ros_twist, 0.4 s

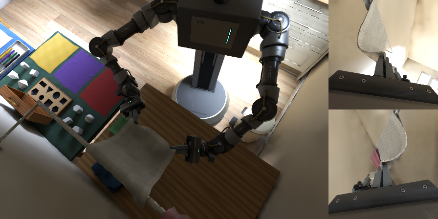R 642 -225 1151, 79 47 39, 59 -76 -27, 3. L 710 -31 1143, 36 -78 51, -91 -16 39, 3. Base. Camera 842 38 1949, -33 -18 -93, -29 95 -8

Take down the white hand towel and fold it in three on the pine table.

right_twist: {linear: {x: 0.000, y: 0.000, z: 0.000}, angular: {x: 0.00, y: 0.00, z: 0.00}}
right_gripper: {position: 0.003}
left_twist: {linear: {x: 0.000, y: 0.000, z: 0.000}, angular: {x: 0.00, y: 0.00, z: 0.00}}
left_gripper: {position: 0.003}
cmd_vel: {linear: {x: 0.004, y: 0.000}, angular: {z: 0.000}}
